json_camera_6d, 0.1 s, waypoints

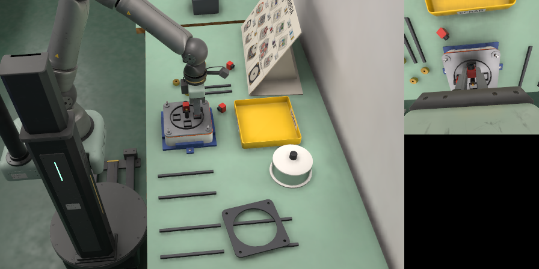R -17 -84 1460, 2 68 74, 9 73 -68, 19. Base. Camera 1912, -3 -68 -74
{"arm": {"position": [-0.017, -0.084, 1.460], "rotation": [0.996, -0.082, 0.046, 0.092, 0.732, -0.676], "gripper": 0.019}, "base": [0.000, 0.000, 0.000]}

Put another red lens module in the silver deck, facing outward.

{"arm": {"position": [-0.017, -0.082, 1.462], "rotation": [0.997, -0.071, 0.041, 0.080, 0.735, -0.673], "gripper": 0.000}, "base": [0.000, 0.000, 0.000]}
